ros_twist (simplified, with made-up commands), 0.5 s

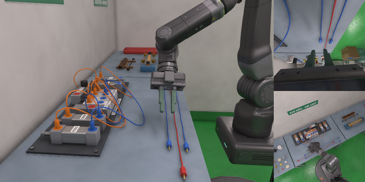R 420 205 896, 0 66 -75, -100 -7 -6, 24. Base. Camera 457 857 1194, 9 -93 -34, -100 -9 -1

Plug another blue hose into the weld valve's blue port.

twist: {linear: {x: -0.009, y: 0.012, z: -0.069}, angular: {x: 0.26, y: 0.11, z: -0.11}}
gripper: {position: 0.024}
cmd_vel: {linear: {x: 0.000, y: 0.000}, angular: {z: 0.000}}
